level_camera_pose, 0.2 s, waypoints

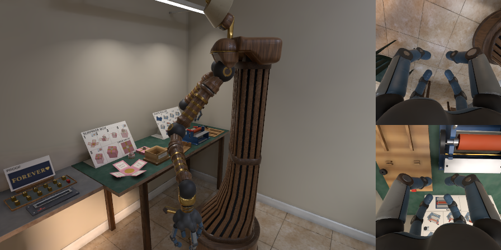R 75 650 2297, 0 100 -3, -99 -1 -16, 52, tips 0 -36 179, 36 0 179, 0 36 179, -36 0 179. L -2 829 813, 0 100 0, -45 0 90, 59, tips 0 40 179, 39 0 179, 0 -39 179, -39 0 179. Base. Camera 826, 0 30 95, 100 0 0
R519662824500600497401499484052t500500500i500500500m500500500r500500500 L500707453500600500455500590059t500500500i500500500m500500500r500500500 B500500500

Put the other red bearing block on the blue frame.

R523665848499600498401498484052 Li501500500 B500501500
